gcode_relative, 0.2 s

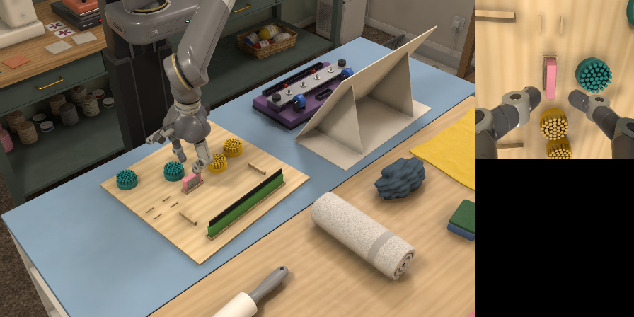R 629 -193 961, -12 -2 -99, -97 -20 12, 30, tips 0 -28 176, 30 120 161, 0 26 178, -30 125 157. Base. Camera 1562 -632 1808, -65 41 -64, 56 83 -4

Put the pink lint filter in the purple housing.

G91 G1 X0.1 Y-0.2 Z-4.2 A0.0 B0.0 C0.0 S30.9
M100 (index) 0.0 2.8 -2.4
